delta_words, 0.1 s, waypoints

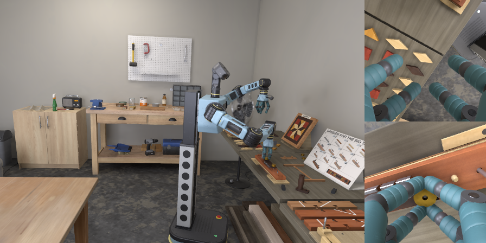R 605 584 1649, 0 100 0, 24 0 97, 0, tips 19 -6 130, 19 5 131, -19 7 131, -19 -4 131. L 627 313 1925, 0 100 -1, -84 0 -55, 48, tips 19 32 131, 19 -32 131, -19 -13 131, -19 12 131. Base. Camera 660, 1 21 98, 100 -4 0

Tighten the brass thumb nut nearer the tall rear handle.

R up 1 near 1 tipaway 0t500505498i500490495m500489495r500509495 L right 0 open 1t500500500i500500500m500500500r500501499 B500500500
